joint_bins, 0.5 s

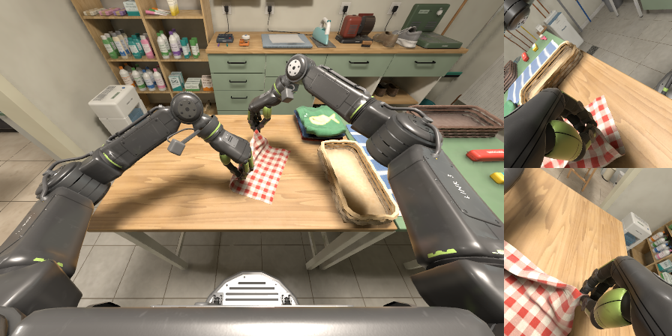R joints 87 17 -76 56 103 -70 -39, 602 -27 105, -2 0 -100, 26 96 0, 0, tips 17 49 120, 22 60 126, 4 53 123, -13 52 122, -27 54 109. L joints 67 33 -59 103 99 -82 -40, 408 41 84, 0 -3 -100, 26 97 -3, 0, tips 17 -49 120, 22 -61 126, 4 -56 124, -13 -53 122, -28 -54 109. Torso joints 315. Base. Head 0 50. Camera 101 0 479, 64 0 -77, 0 -100 0

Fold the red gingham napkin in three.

129 137 129 137 126 128 138 0 128 128 128 128 128 128 128 128 128 128 128 128 128 128 128 143 120 132 125 137 115 137 0 128 128 128 128 128 128 128 128 128 128 128 128 128 128 128 128 128 128 128 128 128
